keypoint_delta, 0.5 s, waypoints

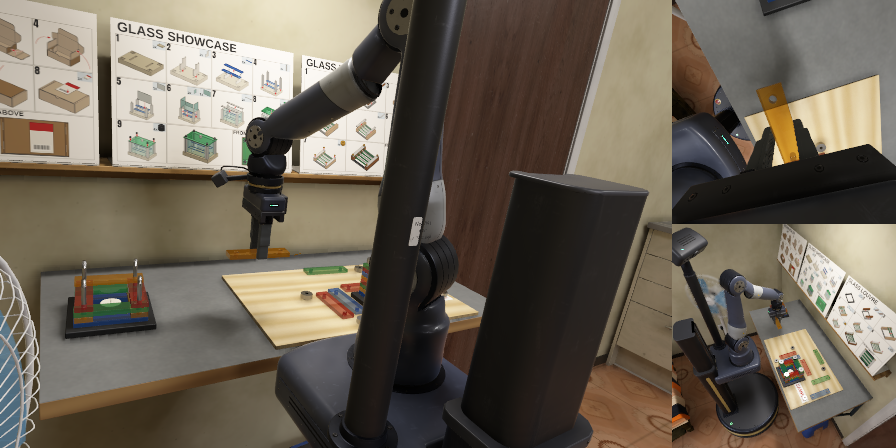R -114 302 862, 0 100 1, -48 -1 88, 29. Base. Camera 463, 3 26 97, 99 -14 0

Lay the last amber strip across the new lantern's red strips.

R314522436492500507503500490 B500500500
